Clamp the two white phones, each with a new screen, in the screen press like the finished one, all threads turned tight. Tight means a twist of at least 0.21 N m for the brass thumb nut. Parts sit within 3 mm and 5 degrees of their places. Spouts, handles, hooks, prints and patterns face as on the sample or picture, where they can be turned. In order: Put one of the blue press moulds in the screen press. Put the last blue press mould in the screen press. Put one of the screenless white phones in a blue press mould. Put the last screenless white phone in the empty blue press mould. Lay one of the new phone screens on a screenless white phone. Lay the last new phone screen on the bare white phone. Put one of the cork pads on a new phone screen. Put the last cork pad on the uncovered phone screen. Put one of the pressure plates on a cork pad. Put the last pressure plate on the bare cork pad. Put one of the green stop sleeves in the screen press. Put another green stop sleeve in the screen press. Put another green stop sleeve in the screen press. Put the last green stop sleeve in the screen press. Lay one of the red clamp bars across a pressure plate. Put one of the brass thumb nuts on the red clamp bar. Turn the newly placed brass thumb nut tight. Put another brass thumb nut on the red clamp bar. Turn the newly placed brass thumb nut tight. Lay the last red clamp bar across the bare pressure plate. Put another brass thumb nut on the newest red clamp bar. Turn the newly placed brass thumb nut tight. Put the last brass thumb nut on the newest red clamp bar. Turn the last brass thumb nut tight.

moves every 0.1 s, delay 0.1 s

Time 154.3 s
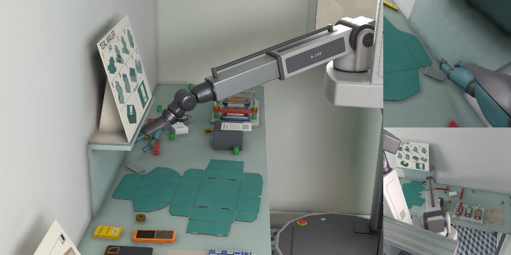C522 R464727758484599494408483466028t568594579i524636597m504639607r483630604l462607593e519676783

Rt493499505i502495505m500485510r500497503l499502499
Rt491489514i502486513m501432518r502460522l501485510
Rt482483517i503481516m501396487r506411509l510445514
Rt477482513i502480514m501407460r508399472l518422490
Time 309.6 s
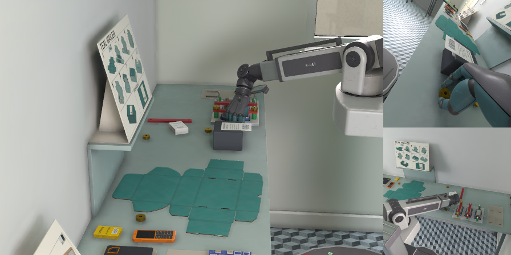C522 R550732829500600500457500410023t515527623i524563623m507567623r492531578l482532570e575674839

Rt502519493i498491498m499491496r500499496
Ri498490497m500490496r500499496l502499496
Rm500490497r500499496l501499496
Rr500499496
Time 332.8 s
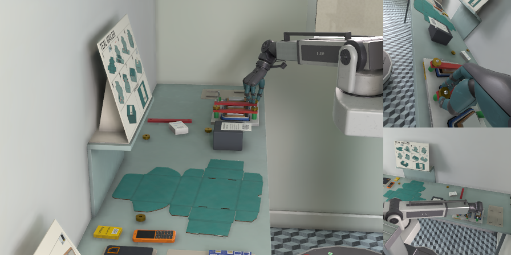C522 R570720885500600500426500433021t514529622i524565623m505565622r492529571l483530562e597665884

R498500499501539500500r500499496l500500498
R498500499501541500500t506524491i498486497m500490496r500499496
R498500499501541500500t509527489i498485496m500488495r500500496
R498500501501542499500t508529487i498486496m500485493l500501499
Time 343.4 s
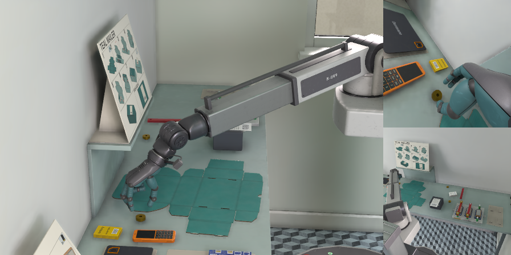C522 R464723654501600500406501467042t515519622i524576623m506576623r491531578l482532570e510669680

R500517499
R500518500
R500515500
R500510500
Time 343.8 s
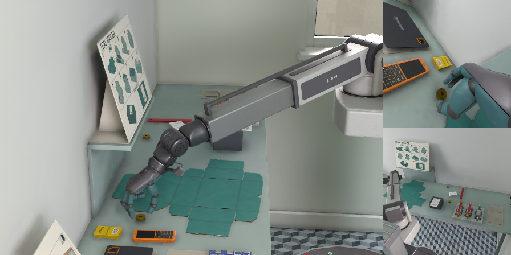C522 R464730654500600500406500466042t515519622i524576623m506576623r491531578l482532570e510676679

R500505501
hold
hold
Rt500503500i500498500m500497500
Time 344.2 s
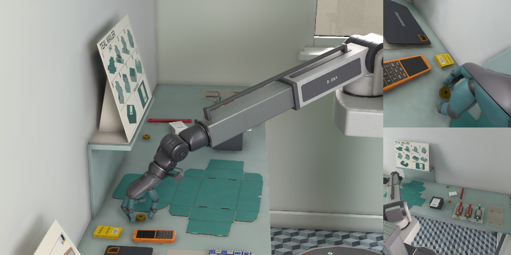C522 R465732654500600500406500466042t515519622i524576623m506576623r491531578l482532570e511677679

Rt500504500i500496500m500495500
hold
Rt500504500i500496500m500495500
Ri500497500m500495500
Rt500503500i500497500m500495500
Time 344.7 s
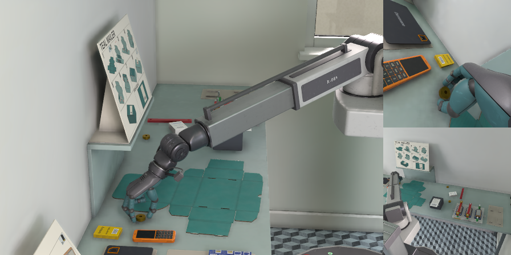C522 R465732654500600500406500466032t515524622i524571623m506570623r491531578l482532570e511677679

Rt500503500i500497500m500495500
Rt500503500i500497500m500495500
Rt500504500i500497500m500499500
Rt499499500i500497500
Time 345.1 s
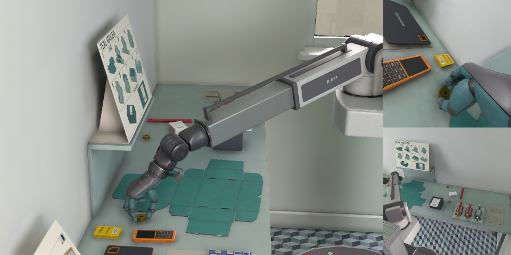C522 R465732654500600500406500466026t516526622i524568623m506566623r491531578l482532570e511677679

Ri500497500
Ri500496500
Ri500496500
Rt500504499i500499500m500498499
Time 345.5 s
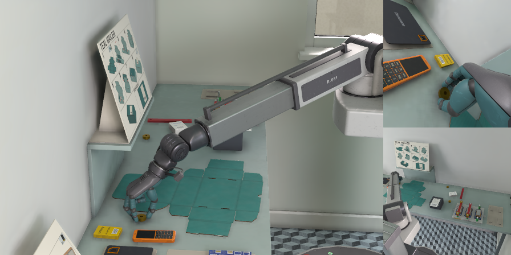C522 R465732654500600500406500466026t515525622i524565623m506566623r491531578l482532570e511677679

Rt501512497i499497499m500494498r501499497l501500498
Rt502519495i499494498m500491497r501499496l502499496
Rt502519495i499492498m500491497
Ri499490498m500490497r500499496l502499496
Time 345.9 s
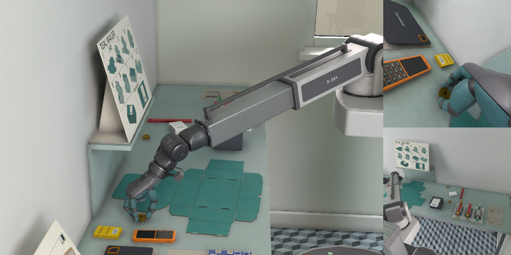C522 R465732654500600500406500466023t515527621i524564623m506565623r492531577l482532568e511677679

Rr500499496l501499496
Rm499490496r500499496
Rr500499496l501499496
R501495501r500499496l501500496
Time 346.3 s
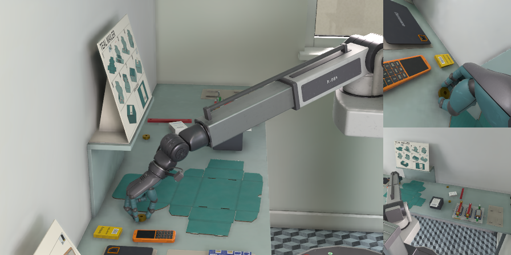C522 R465732654500600500406500466022t515527622i524564623m506564623r492530572l484530563e511677679

R505486501
R510473502r500499496
R516461506r500499496l500500498
R519456515
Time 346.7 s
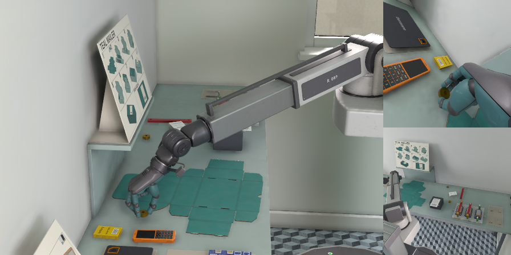C522 R468725654499600500406500466021t515527622i524564623m505564623r492528568l484530559e515668681

R522458527
R521466538r500500497l500501500
R519475548500499500500
R516485553
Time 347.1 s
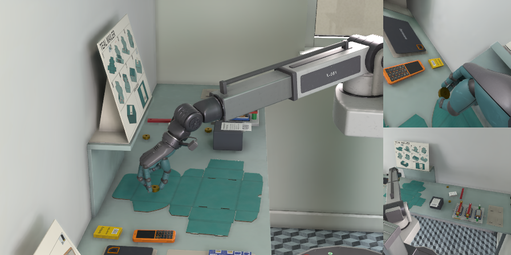C522 R476710664499600500406499466021t515527622i524564623m505564623r492528566l484530557e522657689

R514492557500499499500
R513497557
R512499558
R512500558
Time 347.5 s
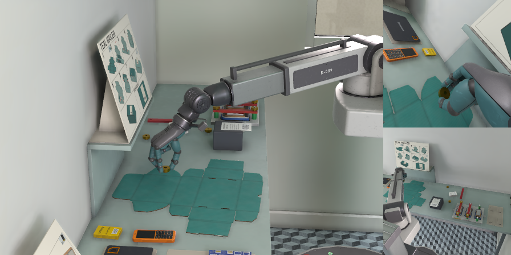C522 R482706686500600500406499465021t515527622i524564623m505564623r492528565l483531557e530654710

R512500558500499500500
R512500557
R512500558
R512500558501500499500
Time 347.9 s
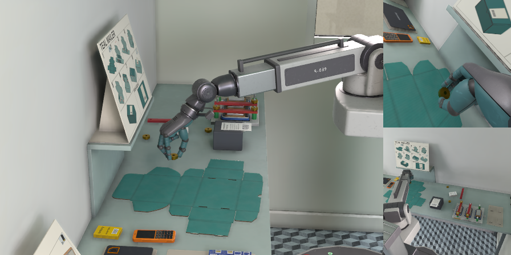C522 R488706710499600499407499464021t515527622i524564623m505564623r492528565l483531557e537653731

R512500558501499499500
R512500557
R512500558
R512500558
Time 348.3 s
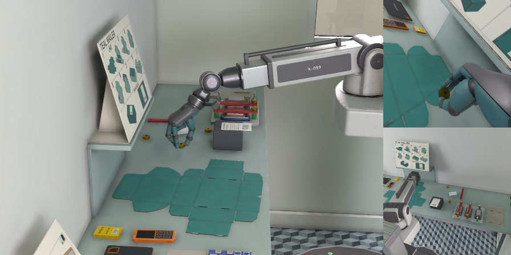C522 R493706734500600500407500463021t515527622i524564623m505564623r492528565l483531557e542653751

R512499558500499500500
R512499558
R512500558i498491497m500492497r499501498
R511500558
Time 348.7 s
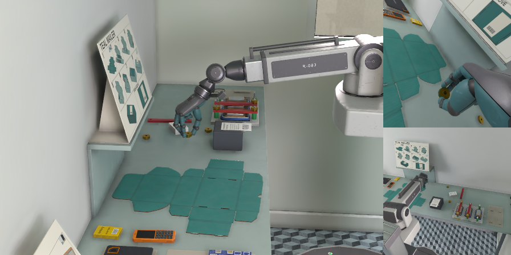C522 R499706758499600499407499462021t515527622i524564623m505564623r492528565l483531557e548653771

R511500557501499499500
R512500557
R512500558
R512500558500499500500
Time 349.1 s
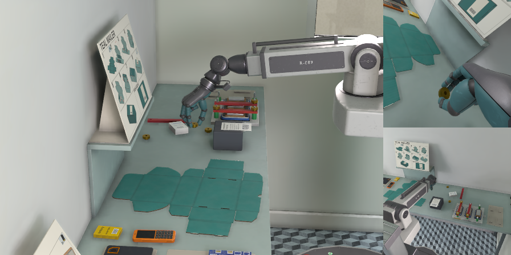C522 R505706784500600500408500461021t515527622i524564622m505564623r492529565l483531557e554653795

R511500557
R512500557
R512500558
R512501558501499499500
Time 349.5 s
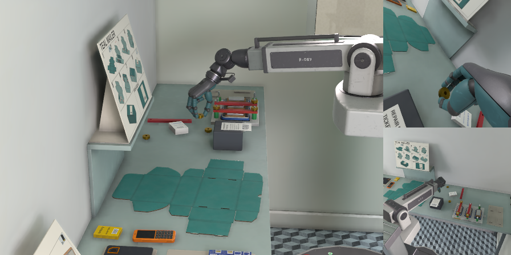C522 R510706805499600499408499460021t515527622i524564622m505564623r492529565l483531557e557653810

R511501557
R511500557
R512500557
R512500557
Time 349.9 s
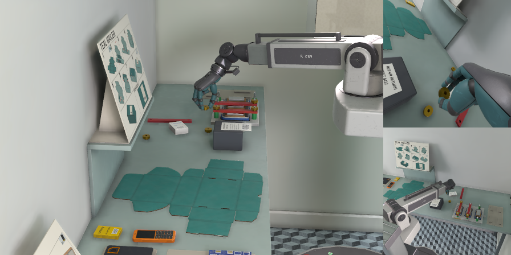C522 R516706832500600499409499459021t515527622i524564622m505564623r492529565l483531557e560653835

R512500557501499500500
R511500557
R511501557
R511502557
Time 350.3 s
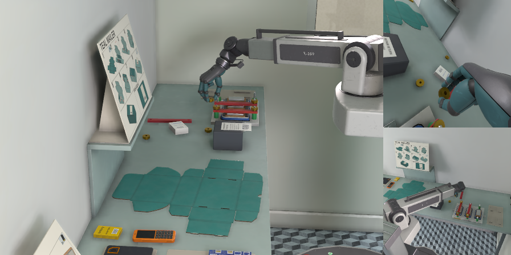C522 R521706856499600500409499458021t515527622i524564622m505564623r492529565l483531557e563654856

R512502557
R512504555500499499500
R511508552
R508511542
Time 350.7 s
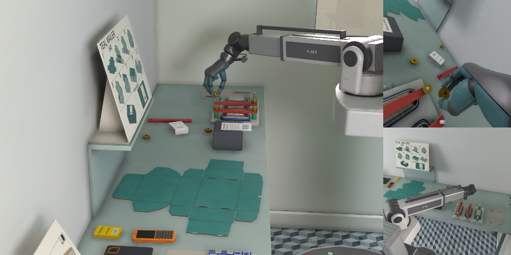C522 R526707876500600500409499458021t515527622i524564622m505564623r492529565l483531557e566655872

R505514526
R502512512
hold
R499501500
